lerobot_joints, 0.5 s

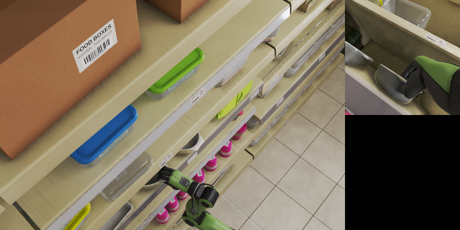R joints 99 23 97 -105 -4, 529 -374 43, 74 -32 -59, 54 -23 81, 5, tips 16 36 123, 20 57 124, 5 55 125, -12 63 121. Torso joints 74. Camera 411 221 1579, 6 -51 -86, -99 -10 -1
{"j1.pos": 99.1, "j2.pos": 23.3, "j3.pos": 97.4, "j4.pos": -104.8, "j5.pos": -3.7, "grip.pos": 6, "thumb_x.pos": 15.6, "thumb_y.pos": 35.6, "thumb_z.pos": 123.2, "index_x.pos": 20.3, "index_y.pos": 56.5, "index_z.pos": 124.1, "middle_x.pos": 5.1, "middle_y.pos": 55.3, "middle_z.pos": 124.6, "ring_x.pos": -12.1, "ring_y.pos": 63.0, "ring_z.pos": 121.2, "t1.pos": 73.9}

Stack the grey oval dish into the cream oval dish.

{"j1.pos": 103.7, "j2.pos": 22.0, "j3.pos": 92.4, "j4.pos": -97.9, "j5.pos": -5.2, "grip.pos": 0, "thumb_x.pos": 21.2, "thumb_y.pos": 74.7, "thumb_z.pos": 100.5, "index_x.pos": 19.7, "index_y.pos": 33.2, "index_z.pos": 112.5, "middle_x.pos": 5.0, "middle_y.pos": 43.3, "middle_z.pos": 117.8, "ring_x.pos": -11.7, "ring_y.pos": 57.5, "ring_z.pos": 119.4, "t1.pos": 74.2}
